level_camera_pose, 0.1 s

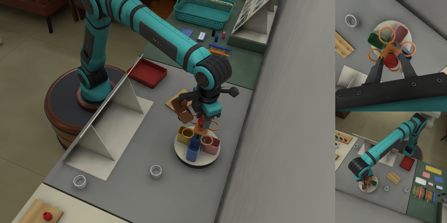R 141 736 561, 0 100 0, 38 0 -93, 41. Base. Camera 932, 2 78 63, 100 -3 0
R535684390500600500538500407041 B500500500

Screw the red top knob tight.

R535684390501600500583499444041
